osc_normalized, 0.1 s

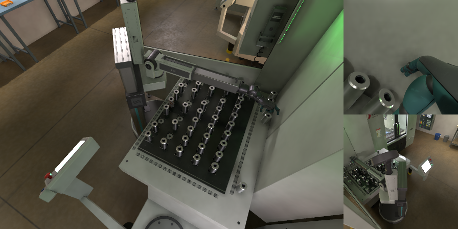R 825 -602 125, 28 -27 -92, 68 -63 39, 93, tips 14 -9 122, 24 103 119, 6 104 123, -9 31 78, -18 33 70. Base. Camera -73 -1179 1216, 13 55 -83, 97 -23 0

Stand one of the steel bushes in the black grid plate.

[-0.001, 0.000, -0.029, 0.000, 0.000, 0.000, -1.00, 0.000, 0.000, 0.000, 0.000, 0.000, 0.000, 0.000, 0.000, 0.000, 0.000, 0.000, 0.000, 0.000, 0.000, 0.000, 0.000, 0.000, 0.000]
